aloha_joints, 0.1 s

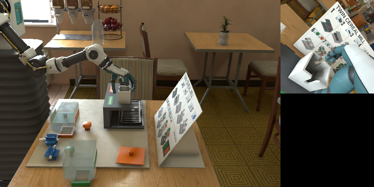R joints 32 6 80 0 -66 -5, 633 -304 963, 15 -15 -98, 99 2 15, 75, tips 15 2 125, 24 92 126, 7 92 125, -10 41 63, -22 40 57. Torso joints 421. Base. Camera 658 -1543 1516, 4 91 -42, 100 -3 2
[0.560, 0.110, 1.398, -0.008, -1.147, -0.080, 0.78, 0.015, 0.002, 0.125, 0.024, 0.092, 0.126, 0.007, 0.092, 0.125, -0.010, 0.041, 0.063, -0.022, 0.040, 0.057, 0.421, 0.000, 0.000, 0.000]

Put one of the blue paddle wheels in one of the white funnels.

[0.562, 0.153, 1.502, 0.041, -1.289, -0.074, 0.72, 0.015, 0.007, 0.125, 0.024, 0.087, 0.126, 0.006, 0.086, 0.125, -0.010, 0.040, 0.066, -0.021, 0.039, 0.059, 0.421, 0.000, 0.000, 0.000]
